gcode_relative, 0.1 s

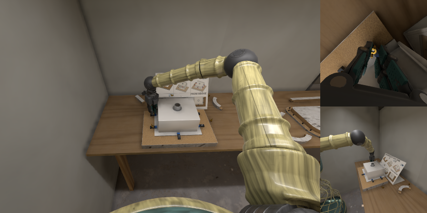R 837 -212 930, 0 0 -100, 29 -96 0, 17. Base. Head -19 41. Camera 130 -31 1609, 71 -24 -66, -32 -95 0

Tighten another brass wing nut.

G91 G1 X-1.0 Y0.5 Z-0.3
